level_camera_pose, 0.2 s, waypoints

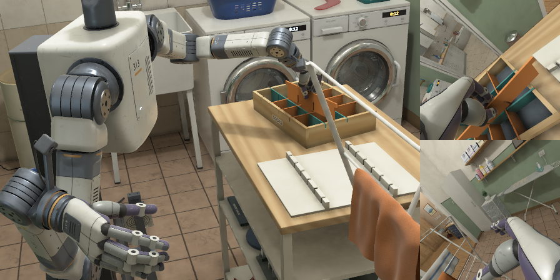R -123 502 736, 94 27 20, 22 -4 -97, 96, tips 15 -12 123, 21 106 124, 4 106 125, -13 107 122, -28 104 102. L 259 716 1737, -5 99 16, -93 1 -35, 0, tips 15 -40 124, 22 -55 126, 4 -54 125, -13 -51 122, -28 -51 110. Base. Camera 851, -3 44 90, 100 8 0
R469625434594527520522496403096t500500500i500500500m500500500r500500500l500500500 L565679684495599516407501465000t500500500i500500500m500500500r500500500l500500500 B500500500

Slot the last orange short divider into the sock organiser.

R469626434 L564679691492599515414501449000t499487495i499508497m500501500r501503499 B500501500
